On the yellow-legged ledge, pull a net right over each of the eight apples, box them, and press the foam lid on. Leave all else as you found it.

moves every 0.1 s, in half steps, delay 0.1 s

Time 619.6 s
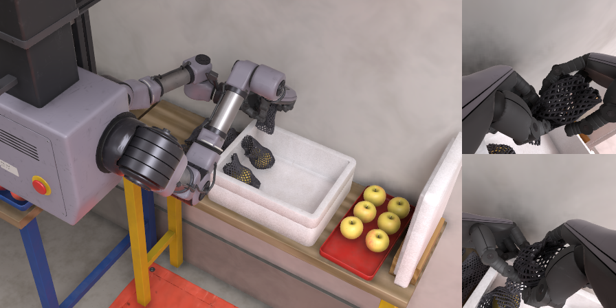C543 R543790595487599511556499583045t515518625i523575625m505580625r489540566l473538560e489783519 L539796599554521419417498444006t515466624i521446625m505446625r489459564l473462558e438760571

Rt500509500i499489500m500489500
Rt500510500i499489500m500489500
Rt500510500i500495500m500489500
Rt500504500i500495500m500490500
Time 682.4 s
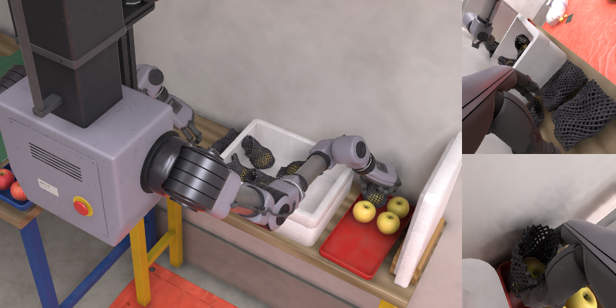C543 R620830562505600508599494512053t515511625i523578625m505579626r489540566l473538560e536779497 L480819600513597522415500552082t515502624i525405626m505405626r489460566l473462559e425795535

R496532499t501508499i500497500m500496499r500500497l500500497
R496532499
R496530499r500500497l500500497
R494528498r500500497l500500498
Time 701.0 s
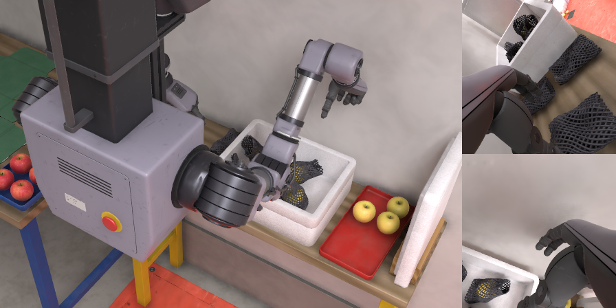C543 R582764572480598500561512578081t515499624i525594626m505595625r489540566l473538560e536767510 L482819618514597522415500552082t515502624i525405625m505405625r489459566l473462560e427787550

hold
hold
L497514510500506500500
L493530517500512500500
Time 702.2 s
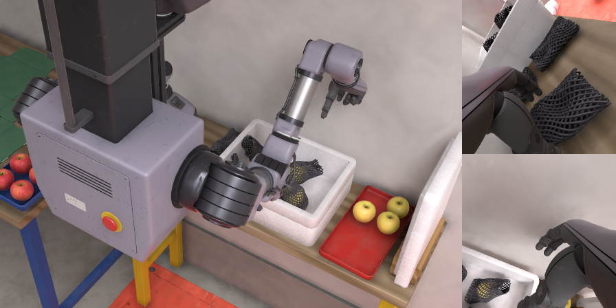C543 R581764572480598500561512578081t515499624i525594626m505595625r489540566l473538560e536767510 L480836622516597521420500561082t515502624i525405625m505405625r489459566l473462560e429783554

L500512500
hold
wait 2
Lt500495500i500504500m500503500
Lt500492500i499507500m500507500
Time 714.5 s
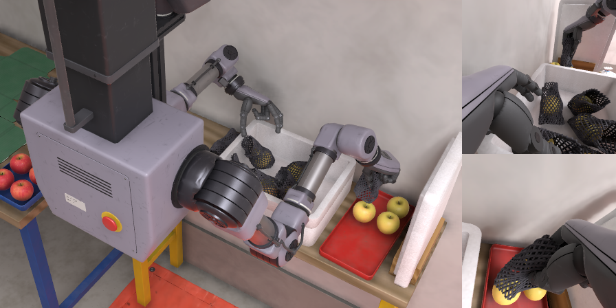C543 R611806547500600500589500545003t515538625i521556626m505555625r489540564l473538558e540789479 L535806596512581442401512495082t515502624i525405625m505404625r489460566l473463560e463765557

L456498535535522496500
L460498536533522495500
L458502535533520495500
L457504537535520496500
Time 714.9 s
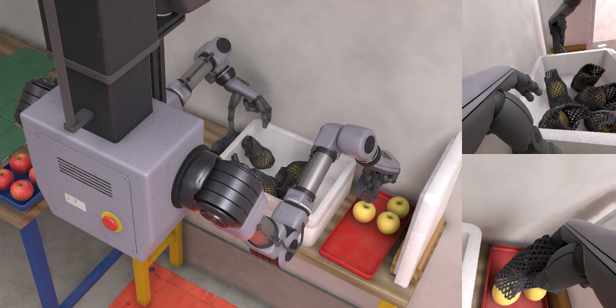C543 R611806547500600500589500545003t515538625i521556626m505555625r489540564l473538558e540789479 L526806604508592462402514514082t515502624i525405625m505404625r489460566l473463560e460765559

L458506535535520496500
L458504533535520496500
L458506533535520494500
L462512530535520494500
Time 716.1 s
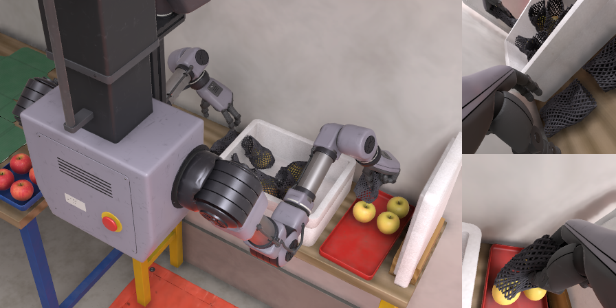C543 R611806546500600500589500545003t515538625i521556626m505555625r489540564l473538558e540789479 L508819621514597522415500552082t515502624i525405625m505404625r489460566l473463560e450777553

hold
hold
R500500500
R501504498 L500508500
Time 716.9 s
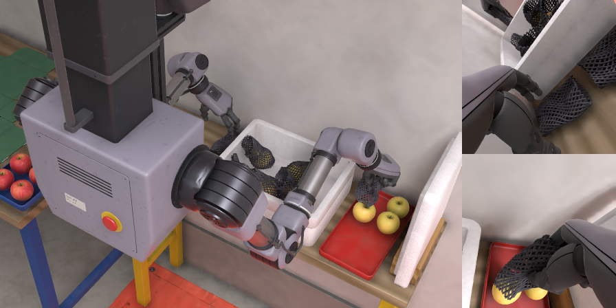C543 R612810546500600500589500545003t515538625i521556626m505555625r489540564l473538558e540790478 L507825620514597522415500552082t515502624i525405625m505404625r489460566l473463560e449778553

R502536499 L494552498
R498534499 L496542499
R496532499 L498534499
R494530498 L500528500
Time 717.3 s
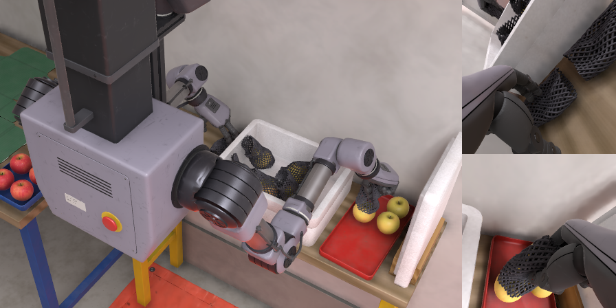C543 R612818545500600500589500545003t515538625i521556626m505555625r489540564l473538558e539791475 L506836620514597522415500552082t515502624i525405625m505404625r489460566l473463560e448779553

R492528498 L499520502
R492526500 L500512500
R491524503
R492520506 L500502500
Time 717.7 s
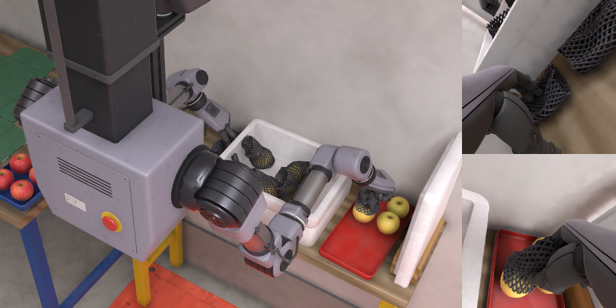C543 R611823545500600500589500545003t515538625i521556626m505555625r489540564l473538558e537792474 L506839620514597522415500552082t515502624i525405625m505404625r489460566l473463560e448778553

R496514507
R496510505
hold
hold
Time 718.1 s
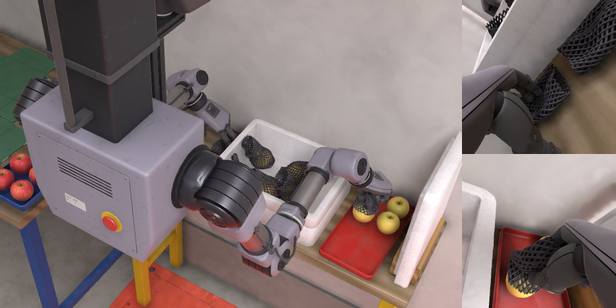C543 R610825546500600500589500545003t515538625i521556626m505555625r489540564l473538558e536792475 L506839620514597522415500552082t515502624i525405625m505404625r489460566l473463560e448778553

hold
R500498500 L495500503
R502492501 L488500507
R502486499 L480500511
R504484499 L477498514
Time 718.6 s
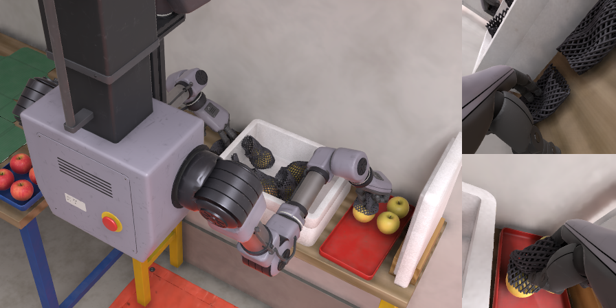C543 R610824546500600500589500545003t515538625i521556626m505555625r489540564l473538558e536792475 L505839621514597522415500552082t515502624i525405625m505404625r489460566l473463560e447778554

R504482499 L479496513
R504480499 L481488513
R505478497 L489466509496498499500
R505478497 L499446504490494499500
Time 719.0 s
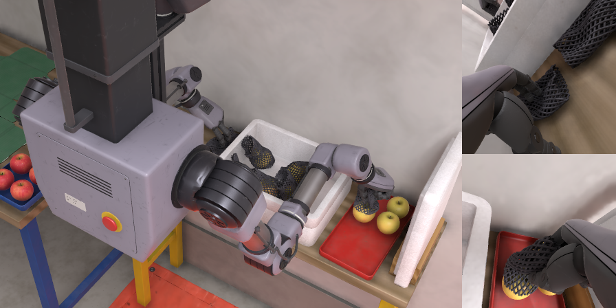C543 R611820546500600500589500545003t515538625i521556626m505555625r489540564l473538558e537792475 L500837624514597522415500552082t515502624i525405625m505404625r489460566l473463560e445778556

R505478497 L509440499482486497500
R504478499 L514444496472480496500
R505480497 L517452491468476494500
R504480499 L522458490466476494500
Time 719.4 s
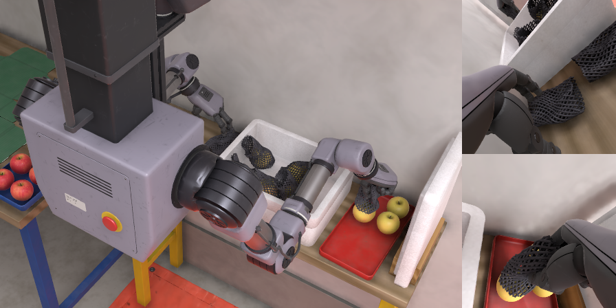C543 R612816546500600500589500545003t515538625i521556626m505555625r489540564l473538558e538791476 L502827623514598512411508544082t515502624i525405625m505404625r489460566l473463560e444777557

R504478499 L527464487466478494500
R502476499 L527466485466478496500
R502474501 L528468483468478496500
R500474500 L529470482468478496500
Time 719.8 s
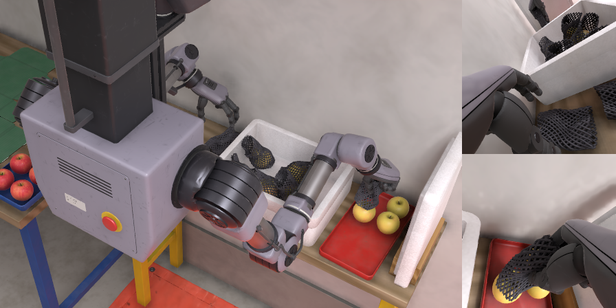C543 R612812545500600500589500545003t515538625i521556626m505555625r489540564l473538558e540790476 L507819620517598491405519525082t515502624i525405625m505404625r489460566l473463560e445774560

R498474499 L531470482466476496500
R498474501500498500500 L532472483468476496500
R493470504499494502500 L534476479468478496500
R488466507501490504500 L535480475466480496500
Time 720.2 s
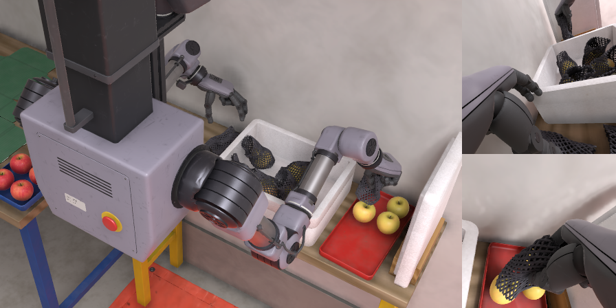C543 R612806546500600500589500546003t515538625i521556626m505555625r489540564l473538558e541789478 L514812615523592470403525502082t515502624i525405625m505404625r489460566l473463560e447774559

R482466511503488505500 L540482472465478498500
R478470510503486505500 L542486471465478498500
R476474511500486506500 L544488472465480498500
R473476513500488506500 L546490474465480498500
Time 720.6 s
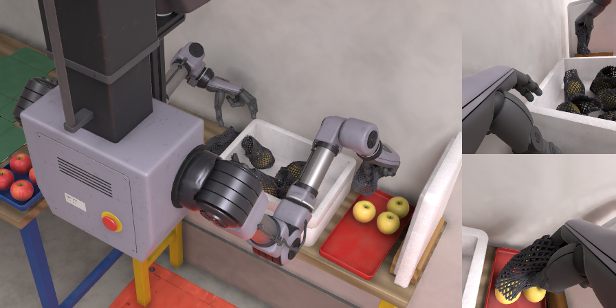C543 R608799547496600501585502553003t515538625i521556626m505555625r489540564l473538558e542788480 L523808608530582452405524481082t515502624i525405625m505404625r489460566l473463560e449775557

R472476517502488507500 L552490474465480500500
R473478515503486505500 L555494471464480502500
R471480512503486505500 L557494469464482502500
R471480512500486506500 L561494471465484500500
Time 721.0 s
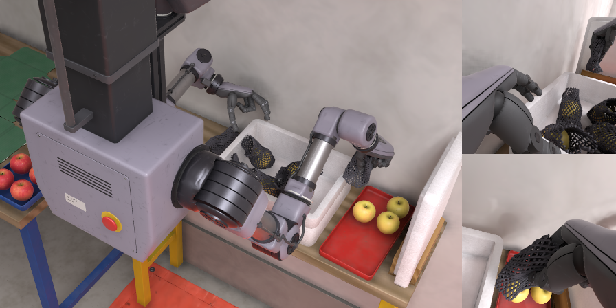C543 R602795550493600502579505561003t515538625i521556626m505555625r489540564l473538558e540787483 L534806602538568437409517463082t515502624i525405625m505404625r489460566l473463560e454775554

R471482512502486507500 L566492468464486502500
R473484513502488507500 L569490465464488502500
R471488512502488507500 L574488458461490503500
R471490512501486504500 L572488457461492503500
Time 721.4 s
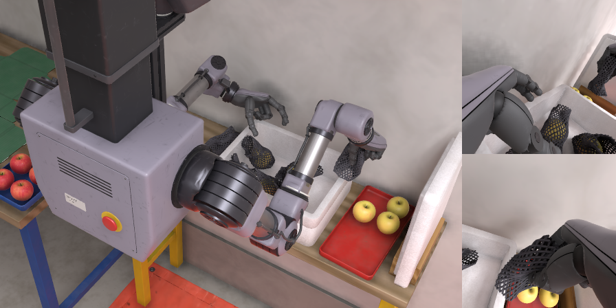C543 R596791553488599502573507568003t515538625i521556626m505555625r489540564l473538558e539786486 L547803594544550425413504452082t515502624i525405625m505404625r489460566l473463560e462771552

R471492512501486504500 L572484455461494503500
R469494512500488506500 L573482451461494503500
R471496512502488507500 L575482447461494503500
R474496511503488505500 L573482447461494503500
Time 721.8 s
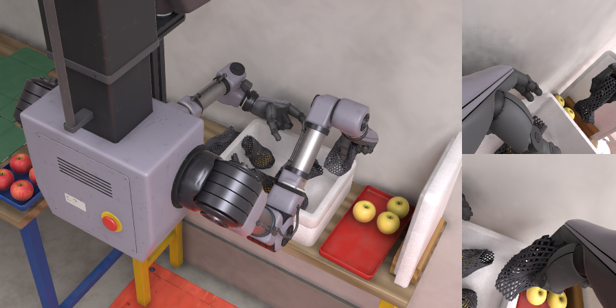C543 R590790555484599501566510574003t515538625i521556626m505555625r489540564l473538558e537786488 L562799584546529416415488449082t515502624i525405625m505404625r489460566l473463560e470764551

R479496508501490504500 L560484455468494503500
R484496505501494504500 L542488465476496503500
R491498503501496502500 L520496481
hold
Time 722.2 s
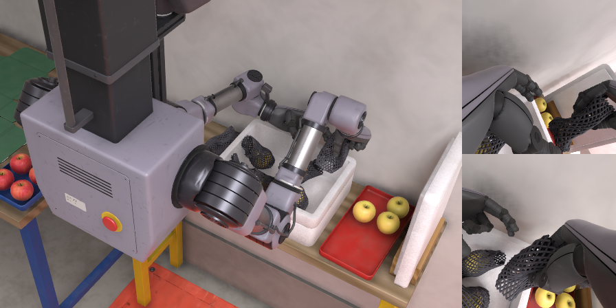C543 R586789557481598501561511578003t515538625i521556626m505555625r489540564l473538558e536785489 L573795575548512413417475450082t515502624i525405625m505404625r489460566l473463560e475759550

L500500500500500500500
hold
R498502506499500498500
R488502526492500491500
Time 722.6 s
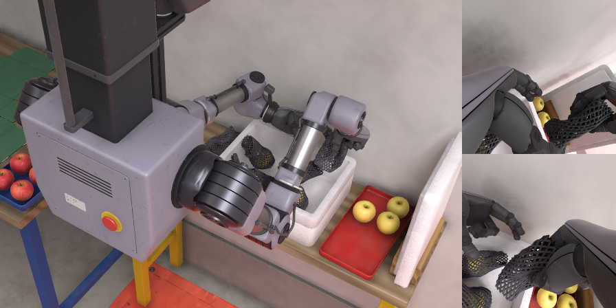C543 R586789557481598502561510579003t515538625i521556626m505555625r489540564l473538558e536786489 L574795575548512413417475450082t515502624i525405625m505404625r489460566l473463560e475759550

R475502549488498484500 L499500502
R469498560488498484500
R471500554491498489500
R476498545
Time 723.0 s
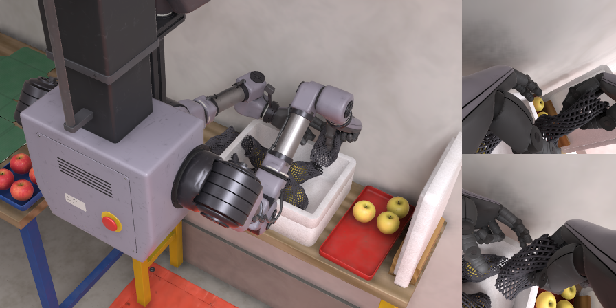C543 R581789566490599494561511579003t515538625i521556626m505555625r489540564l473538558e526780500 L574795575548512413417475450082t515502624i525405625m505404625r489460566l473463560e475759550

R478500537499500498500
R486500525501500498500
hold
hold
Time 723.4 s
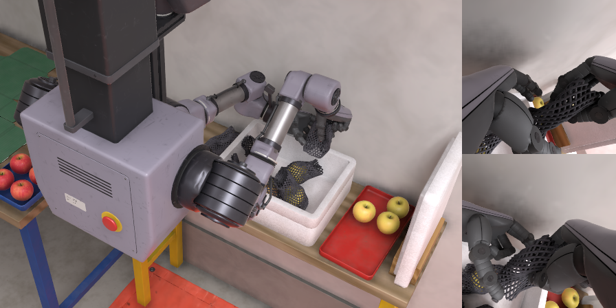C543 R578789573492599493561510579003t515538625i521556626m505555625r489540564l473538558e522778504 L574795575548512413417475450082t515502624i525405625m505404625r489460566l473463560e475759550

hold
Lt500498500i500502500m500502500
Lt500494500i499506500m500505500
Lt500491500i499508500m500508500
Lt500490500i499510500m500510500
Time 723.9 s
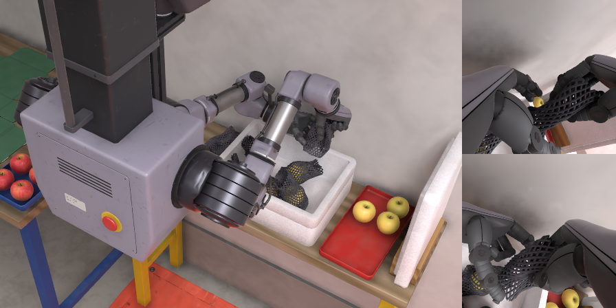C543 R578789573492599493561510579003t515538625i521556626m505555625r489540564l473538558e522778504 L574795575548512413417475450075t515498624i525409625m505408625r489460566l473463560e475759550

Lt500489500i499510500m500511500
Lt500489500i499511500m500511500
Lt500489500i499511500m500511500
Lt500490500i499511500m500511500
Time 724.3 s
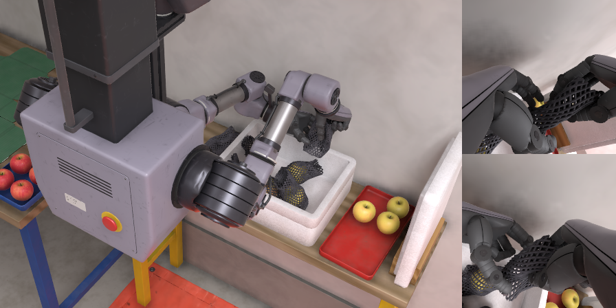C543 R578789573492599493561510579003t515538625i521556626m505555625r489540564l473538558e522778504 L574795575548512413417475450048t515484624i523422625m505421625r489460566l473463560e475759550

Lt500491500i499511500m500511500
Lt500491500i499511500m500511500
Lt500490500i499505500m500510500
Lt500491500i499505500m500505500
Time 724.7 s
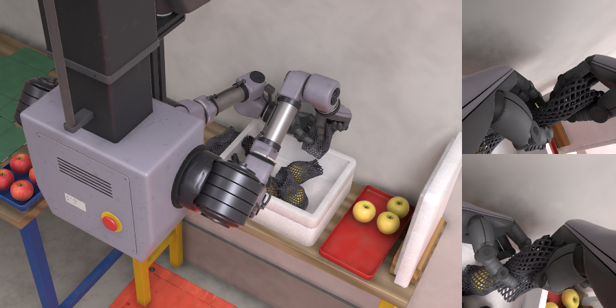C543 R578789573492599493561510579003t515538625i521556626m505555625r489540564l473538558e522778504 L574795575548512413417475450023t515473624i522436626m505435626r489460566l473463560e475759550

Lt500496500i500504500m500504500
Li500502500m500501500
Lt500495499i500503499m500505499r500500499l500500499
Lt501490497i500505498m500506498r500500497l500500497
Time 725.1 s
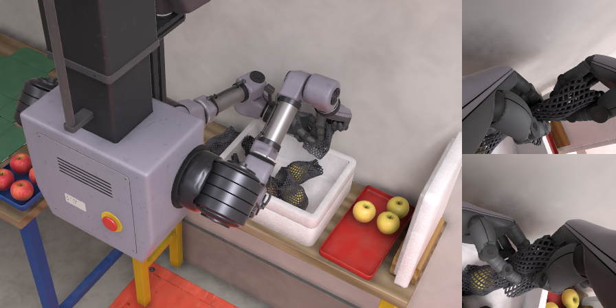C543 R578789573492599493561510579003t515538625i521556626m505555625r489540564l473538558e522778504 L574795575548512413417475450013t515467625i522440626m505440626r489460566l473463560e475759550

Lt501490497i500506499m500506498
Lt501494498i500504499r500500497l500500497
Lt500498499i500502499m500502499r500500497l500500498
Lt500500501i500501500m500501500l500500498
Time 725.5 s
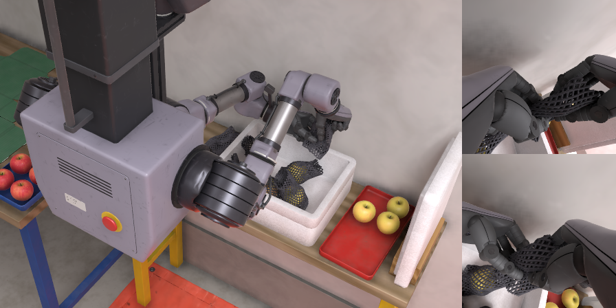C543 R578789573492599493561510579003t515537625i521556626m505555625r489540564l473538558e522778504 L574795575548512413417475450003t515462623i521443625m505444624r489460562l473463556e475759550

Lr500499498l500499498
Lt500501500m500500501l500499499
Rt499493501i501508501m500509502r500500501l500500501 Lm500501500r500499501l500499501
Rt499477501i502524502m500525502 Lr500500502l500500502
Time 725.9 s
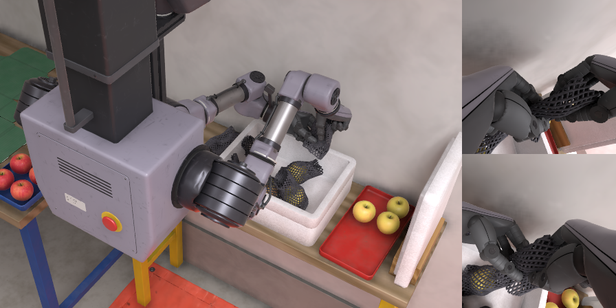C543 R578789573492599493561510579006t515536625i521557626m505557626r489540565l473538558e522778504 L574795575548512413417475450005t515463624i521443625m505444625r488459560l473462554e475759550

Rt500467500i503532500m500532500r500500502l500500501 Lt500499500l500500502
Rt500472499i502525499m500526499l500500501 Lr500501502l500500502
Ri502516498m500515498
Rt500494499i501506499m500506499 Lt500500501r500500502
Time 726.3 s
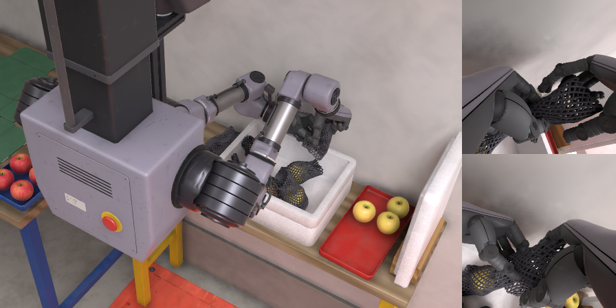C543 R578789573492599493561510579068t515505625i524588626m505588626r489540566l473538559e522778504 L574795575548512413417475450005t515463624i521443625m505445625r489460563l473462557e475759550

hold
Ll500500501
Lm500501500
Lt500499499i500501500
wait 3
R498500499501500502500
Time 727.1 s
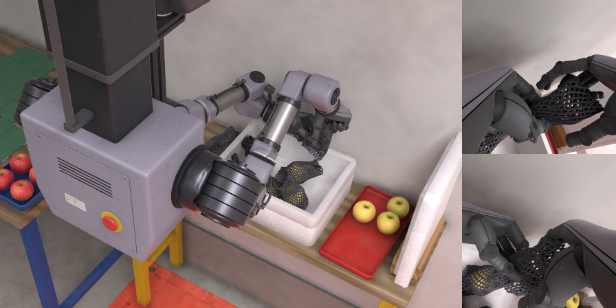C543 R578789573492599493561510579075t515502625i525591625m505592625r489540566l473538559e522778504 L574795575548512413417475450005t515464624i521444625m505445625r489459564l473462558e475759550

R499498498509502513500
R497496495516502522500
R499496496514502517500
hold
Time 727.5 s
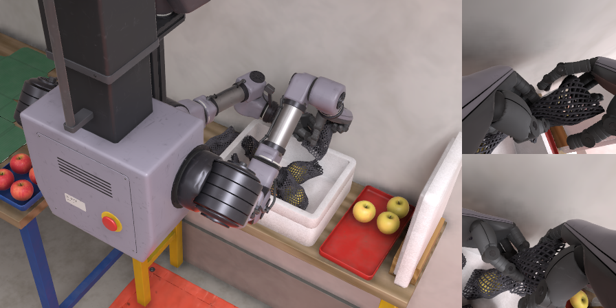C543 R577788572482598501561510579075t515502625i525591625m505592625r489540566l473538559e526780501 L574795575548512413417475450005t515464624i521444625m505445625r489459564l473462558e475759550

Lr500500501
hold
hold
Rt500501500i500498500m500498500
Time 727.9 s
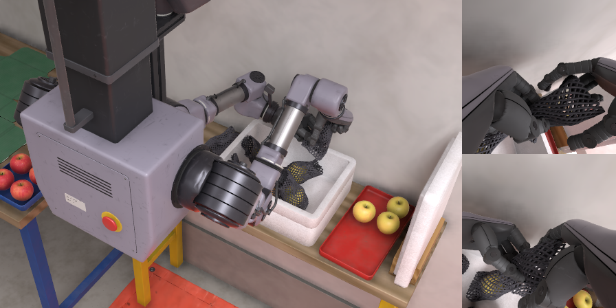C543 R577788572482598501561510579075t515502625i525591625m505592625r489540566l473538559e526780501 L574795575548512413417475450005t515464624i521444625m505445625r489459565l473462558e475759550

Rt500504500i500495500m500495500
Rt500508500i499492500m500492500
Rt500510500i499490500m500490500
Rt500511500i499489500m500489500
Rt500510500i499489500m500489500
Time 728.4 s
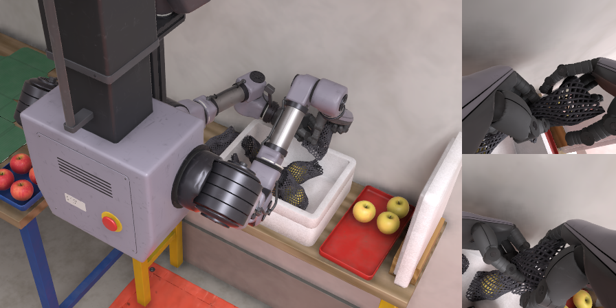C543 R577788572482598501561510579060t515509625i524583625m505584625r489540566l473538559e526780501 L574795575548512413417475450005t515464624i521444625m505445625r489459565l473462558e475759550

Rt500510500i499489500m500489500
Rt500509500i499489500m500489500
Rt500510500i499489500m500489500
Rt500511500i499489500m500489500
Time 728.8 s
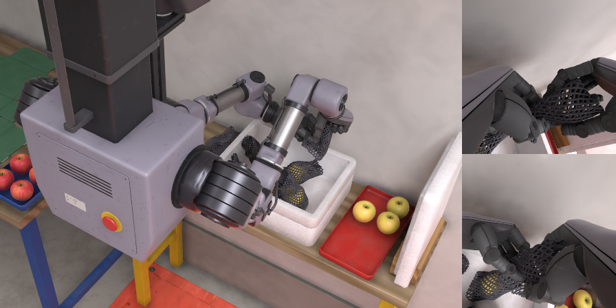C543 R577788572482598501561510579030t515523625i522567626m505568625r489540566l473538559e526780501 L574795575548512413417475450005t515464624i521444625m505445625r489459565l473462558e475759550

Rt500511500i499494500m500495500
Rt500505500i500495500m500495500
Rt500505500
Rt501509497i499494498m500495498r500500499
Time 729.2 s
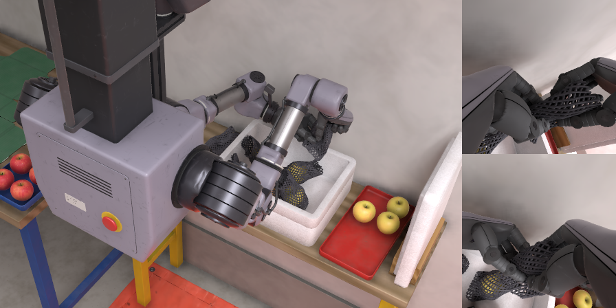C543 R577788572482598501561510579012t515533625i522559626m505560626r489540566l473538559e526780501 L574795575548512413417475450005t515464624i521444625m505445625r489459565l473462558e475759550

Rt503523491i499487495m500489495r500500497l500500498
Rt503525489i499485495m500487494
Rt502517493i499489496m500492496r500500497l500500497
Rt501512495i499492497m500496498r500500497
